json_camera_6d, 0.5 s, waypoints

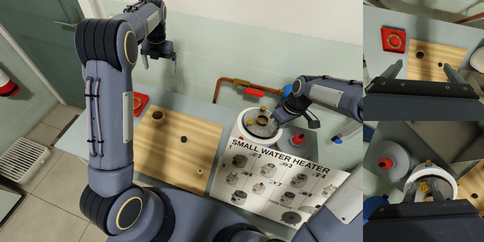R 381 25 719, 0 56 83, -91 35 -24, 38. L -90 -221 755, 0 57 82, 96 22 -15, 110. Base. Head 20 56. Camera 811, 0 -56 -83
{"right": {"position": [0.381, 0.025, 0.719], "rotation": [0.422, 0.749, -0.511, -0.906, 0.349, -0.237], "gripper": 0.038}, "left": {"position": [-0.090, -0.221, 0.755], "rotation": [0.271, -0.794, 0.545, 0.963, 0.224, -0.151], "gripper": 0.110}, "base": [0.000, 0.000, 0.000], "head": [0.345, 0.971]}

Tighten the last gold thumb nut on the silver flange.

{"right": {"position": [0.381, 0.024, 0.719], "rotation": [0.685, 0.602, -0.412, -0.729, 0.565, -0.386], "gripper": 0.036}, "left": {"position": [-0.090, -0.221, 0.755], "rotation": [0.271, -0.794, 0.545, 0.963, 0.224, -0.152], "gripper": 0.110}, "base": [0.000, 0.000, 0.000], "head": [0.343, 0.970]}
